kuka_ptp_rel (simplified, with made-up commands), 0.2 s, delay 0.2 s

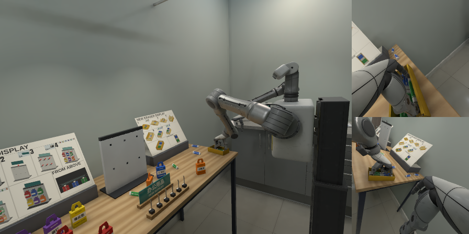R joints 45 114 -63 121 136 -25 -34, 482 -474 126, 5 20 -98, 86 49 15, 61, tips 10 -2 134, 16 104 135, 7 47 80, -11 43 71. L joints 113 2 -119 100 55 -53 132, 532 -226 18, 0 0 -100, -98 20 0, 51, tips 11 -6 134, 16 -97 136, 7 -49 68, -11 -47 60. Torso joints 699. Base. Camera 1 1124 553, 57 -81 -17, -82 -56 -7

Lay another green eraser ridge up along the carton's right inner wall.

R: GRIP(61.3)
L: PTP_REL {A1 0.69, A2 0.14, A3 2.23, A4 -3.55, A5 12.17, A6 2.97, A7 -10.66}
L: SET_thumb({thumb_x 0.6, thumb_y 1.2, thumb_z 0.2})
L: SET_middle({middle_x 0.0, middle_y 0.0, middle_z 3.7})
L: SET_ring({ring_x 0.1, ring_y 1.5, ring_z 4.3})
